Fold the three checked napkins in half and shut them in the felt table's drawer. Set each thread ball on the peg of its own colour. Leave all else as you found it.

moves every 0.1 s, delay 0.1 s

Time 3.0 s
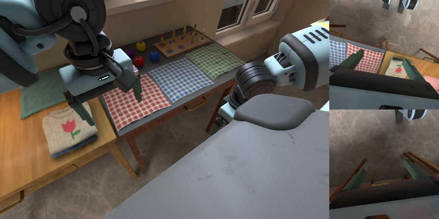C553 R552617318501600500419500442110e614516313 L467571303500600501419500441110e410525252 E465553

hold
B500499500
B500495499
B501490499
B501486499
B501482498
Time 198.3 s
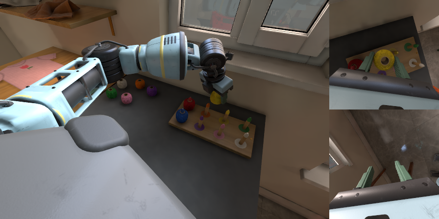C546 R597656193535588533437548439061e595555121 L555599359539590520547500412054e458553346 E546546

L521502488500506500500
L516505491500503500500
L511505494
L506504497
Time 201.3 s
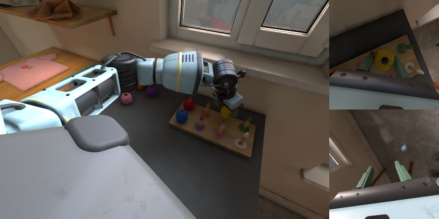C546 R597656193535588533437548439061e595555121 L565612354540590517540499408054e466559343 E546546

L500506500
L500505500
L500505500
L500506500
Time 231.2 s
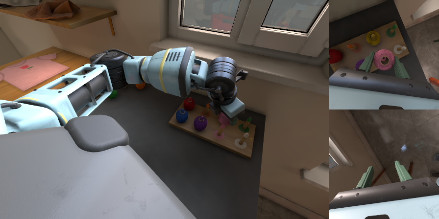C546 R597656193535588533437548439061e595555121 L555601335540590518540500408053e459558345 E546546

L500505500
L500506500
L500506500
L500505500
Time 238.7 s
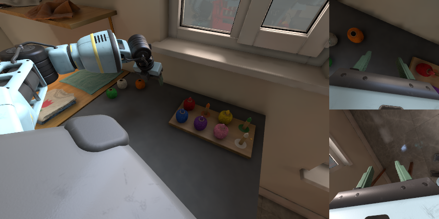C546 R597657193535588533437548439061e595555121 L482604398515590541594500466071e407551339 E546546

L475502521500492500500
L475502521500492500500
L476503520500493500500
L477508520500495500500
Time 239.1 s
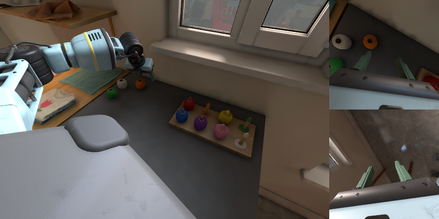C546 R597656193535588533437548439061e595555121 L471605407510590542597500477071e405551338 E546546

L478512519500497500500
L482513515
L487510511
L491507507
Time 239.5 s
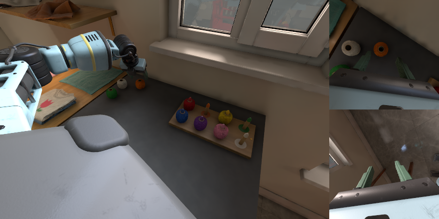C546 R597656193535588533437548439061e595555121 L463610414509590542598500480071e404552337 E546546

L494505504
L498502502
hold
hold
hold
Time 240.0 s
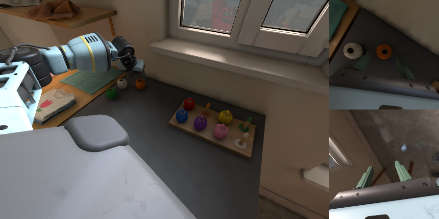C546 R597656193535588533437548439061e595555121 L462612415509590542598500480071e404552337 E546546

L500501501
L500503502
L501505503
L502507505
L502509507
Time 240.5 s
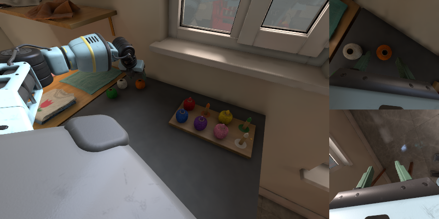C546 R597656193535588533437548439061e595555121 L462613417509590542598500480071e406553338 E546546

L502511508
L502513508501500501500
L502514507501500501497
L501513505
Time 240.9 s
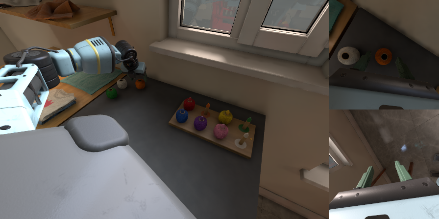C546 R597656193535588533437548439061e595555121 L463618420508590543598501479071e410556339 E546546

L500513502
L500512501e503501501
L500510501e503501501
L500506500e501499501
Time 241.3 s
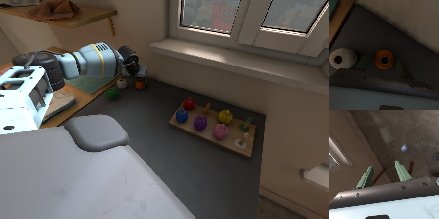C546 R597656193535588533437548439061e595555121 L463624421508590543598501479068e411557340 E546546

L500504499
L500501500
hold
hold
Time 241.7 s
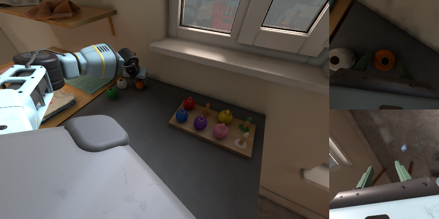C546 R597656193535588533437548439061e595555121 L463625421508590543598501479068e411556340 E546546

L500500500500500500497
hold
L500500500500500500497
L500500500500500500497
hold
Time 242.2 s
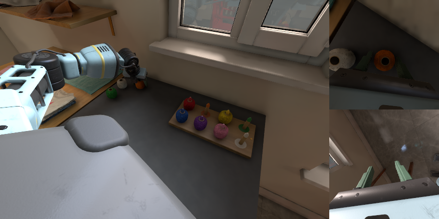C546 R597656193535588533437548439061e595555121 L463625421508590543598501479061e411556340 E546546

L500500500500500500497
hold
L500500500500500500497
hold
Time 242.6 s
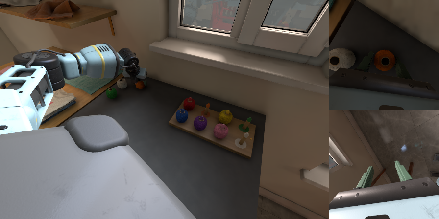C546 R597656193535588533437548439061e595555121 L463625421508590543598501479055e411556340 E546546

L500500500500500500497
hold
L500500500500500500497
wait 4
L500497499
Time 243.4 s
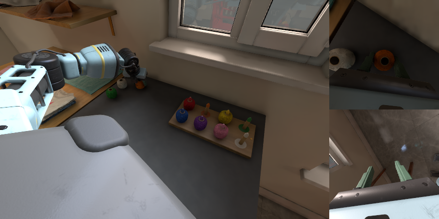C546 R597656193535588533437548439061e595555121 L463625421508590543598501479052e411556340 E546546

L500494498
L500489496
L500485494
L501479491
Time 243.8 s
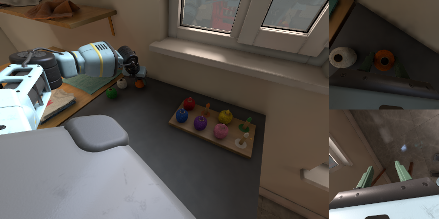C546 R597656193535588533437548439061e595555121 L463620419508590543598501479052e409554339 E546546

L502474489
L504473488
L507474486
L508474486
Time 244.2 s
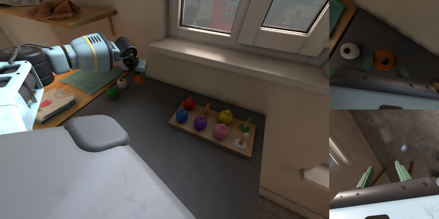C546 R597656193535588533437548439061e595555121 L465609414508590543598501480052e405551338 E546546

L508475487
L510479487499502500500
L514483486499504500500
L520491486500506500500
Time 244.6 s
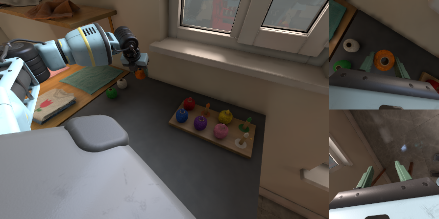C546 R597656193535588533437548439061e595555121 L470599408510590542597501477052e404549337 E546546

L525497485500508500500
L527500485500510500500
L527500486500510500500
L528500485500510500500
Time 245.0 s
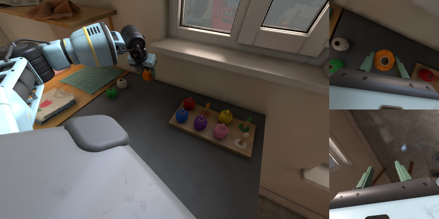C546 R597656193535588533437548439061e595555121 L481599401515590541593501464052e407550339 E546546

L527499485500510500500
L527500485499510499500
L527500485499510499500
L527500484500510500500
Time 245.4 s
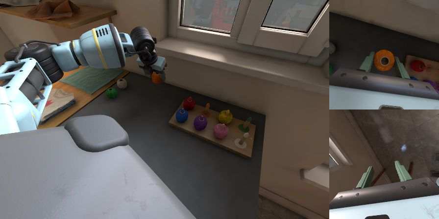C546 R597656193535588533437548439061e595555121 L493598395522590537586500450052e412552341 E546546

L527500485500510500500e513500505
L527500485500510500500
L527499485500509500500
L527500485500509500500
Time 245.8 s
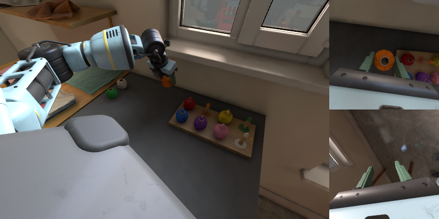C546 R597656193535588533437548439061e595555121 L505599388527590534578500437052e419552343 E546546

L527500485500510499500
L527500485500510499500
L526499485500510500500
L527499484500510500500
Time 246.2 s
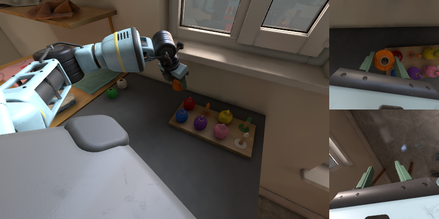C546 R597656193535588533437548439061e595555121 L517599381532590529568500426052e426554345 E546546

L527500484500510500500
L526500485500510500500e519500503
L526499485500510499500e519499503
L527500484500509499500
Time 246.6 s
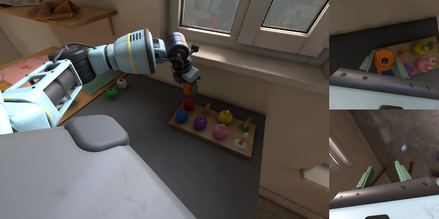C546 R597656193535588533437548439061e595555121 L529599374536590524555500417052e434555346 E546546

L527500484500509500500
L526499485500510500500
L525501485500509500500
L521503488500506500500
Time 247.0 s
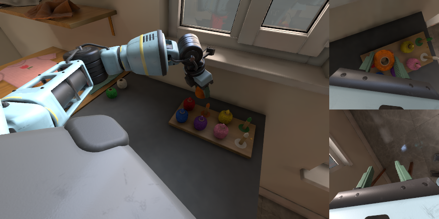C546 R597656193535588533437548439061e595555121 L541598367539590519543500410052e444556346 E546546

L516504491500503500500
L510504494
L506503496
hold
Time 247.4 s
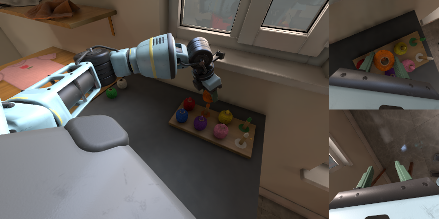C546 R597656193535588533437548439061e595555121 L546600364540590517541500409052e448557346 E546546

L501501500
hold
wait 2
L500501499
L501502499
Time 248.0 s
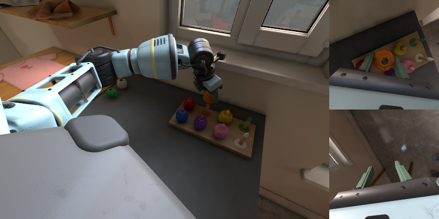C546 R597656193535588533437548439061e595555121 L546600364540590517541500409052e449557346 E546546

L501503499
L501503500
L500504500
L500505500
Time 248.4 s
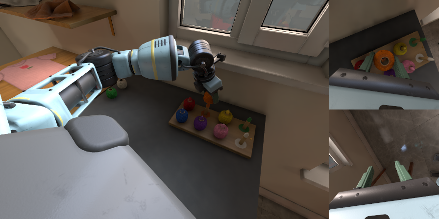C546 R597656193535588533437548439061e595555121 L547602364540590517541500409052e449558346 E546546

L500505500
L500505500
L500506500
L500506500
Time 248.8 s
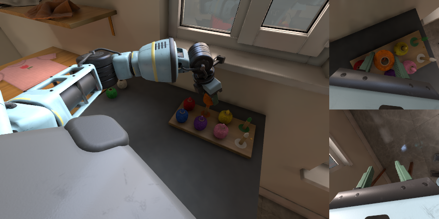C546 R597656193535588533437548439061e595555121 L547604364540590517541500409052e449559346 E546546

L500506500
L500506500
L500505500
L500505500
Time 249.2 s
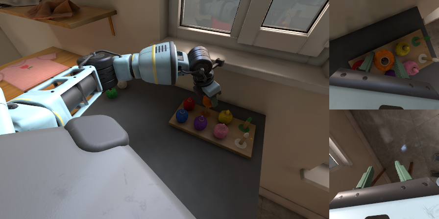C546 R597656193535588533437548439061e595555121 L547607364540590517541500409052e449560346 E546546

L500506500
L500506500
L500505500
L500505500
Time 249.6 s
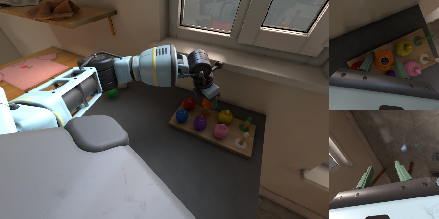C546 R597656193535588533437548439061e595555121 L547609364540590517541500409052e449561345 E546546

L500506500
L500506500
L500505500
L500505500
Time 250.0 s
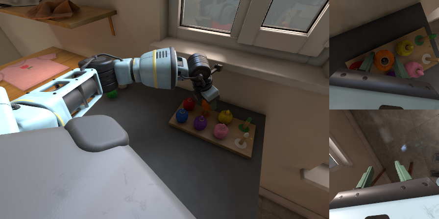C546 R597656193535588533437548439061e595555121 L547612364540590517541500409052e449562345 E546546

L500506500
L500506500
L500506500
L500506500
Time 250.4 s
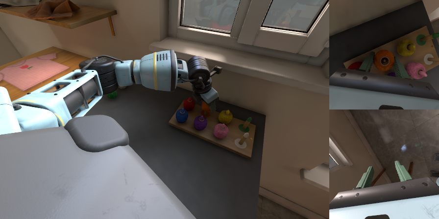C546 R597656193535588533437548439061e595555121 L547614364540590517541500409052e449563345 E546546

L500506500
L500505500
L500505500
L500506500
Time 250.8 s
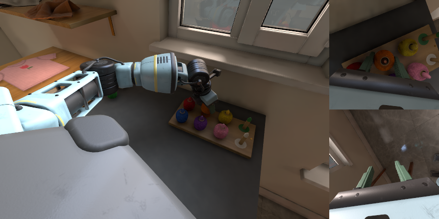C546 R597656193535588533437548439061e595555121 L547617364540590517541500409052e449564345 E546546

L500506500
L500506500
L500506500
L500505500
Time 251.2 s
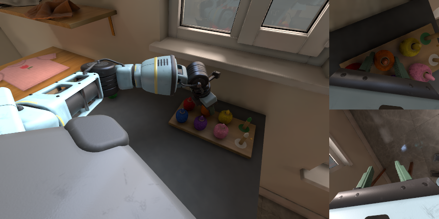C546 R597656193535588533437548439061e595555121 L547620364540590517541500409052e449566344 E546546

hold
hold
L500500500
hold
L500500500500500500512
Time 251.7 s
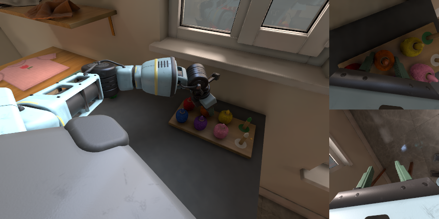C546 R597656193535588533437548439061e595555121 L547621364540590517541500409052e449566344 E546546

hold
hold
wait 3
L500497500
L500494500
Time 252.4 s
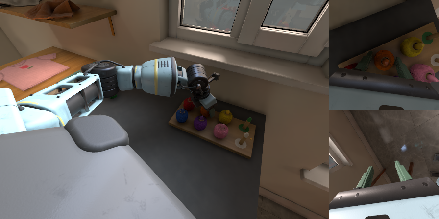C546 R597656193535588533437548439061e595555121 L547620364540590517541500409064e449566344 E546546

L500488500
L500482500
L499475500
L497470501
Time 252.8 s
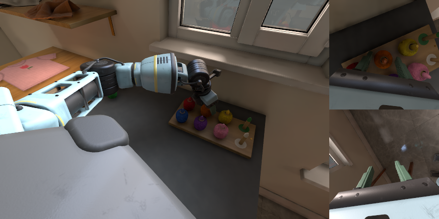C546 R597656193535588533437548439061e595555121 L547614364540590518541500409064e449563345 E546546

L493469502
L488473503500500500503
L482482505500497500500
L475490508500494500500
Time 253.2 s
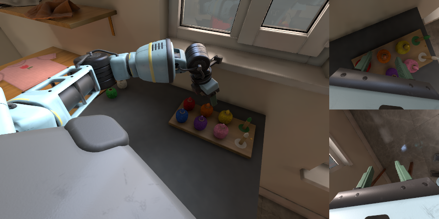C546 R597656193535588533437548439061e595555121 L543601365540590518541500409067e444558346 E546546

L471497509499493500500
L469501509499492500500
L469502509500491500500e474493498
L469502510500491500500e474493497
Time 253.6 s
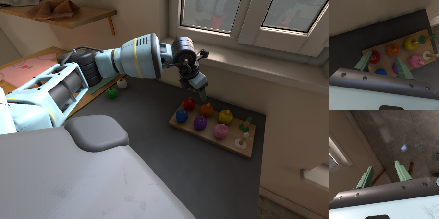C546 R597656193535588533437548439061e595555121 L530600369538590522552499414067e432556346 E546546

L469502510500491500500
L468503509500491501500
L468502509500491501500
L468501510500491500500
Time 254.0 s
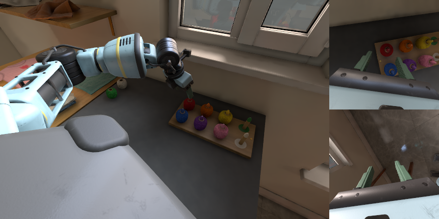C546 R597656193535588533437548439061e595555121 L516601373534590527563500422067e421555343 E546546

L468502510500491500500
L469502509500491500500
L469502509500491500500
L468502509500491500500
